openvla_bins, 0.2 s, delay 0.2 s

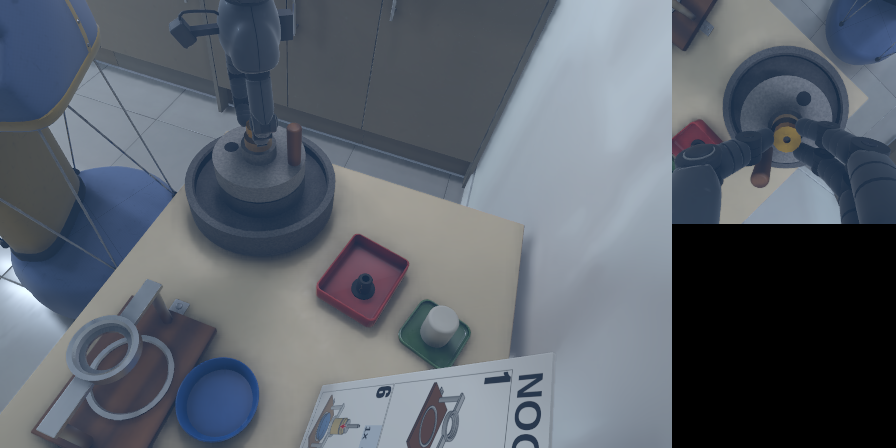R -110 -142 602, -8 60 80, -29 -78 55, 21, tips 0 -22 176, 15 22 178, -15 22 178. Camera 577, 8 -60 -80

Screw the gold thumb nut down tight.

127 128 128 122 172 187 9 128 129 128 128 127 128 128 127 128
